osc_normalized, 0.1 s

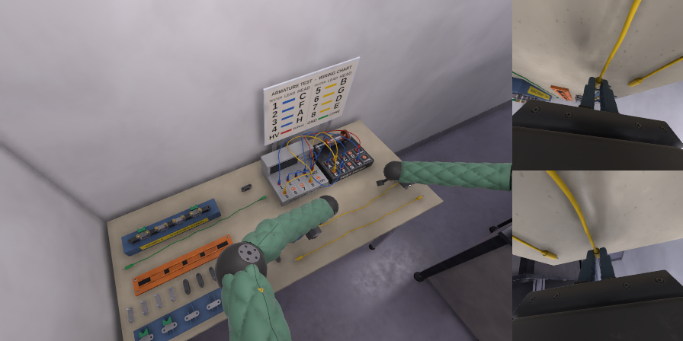R 637 -751 835, -8 -66 -75, 99 -13 0, 10. L 691 -135 836, 3 67 -74, -100 5 -1, 10. Base. Camera 439 153 1867, 50 -27 -82, -53 -85 -4

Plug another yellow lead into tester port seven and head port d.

[0.041, 0.005, 0.131, 0.081, -0.018, -0.051, 1.00, 0.042, -0.015, 0.130, -0.089, -0.001, 0.050, 0.99, 0.000, 0.000, 0.000]
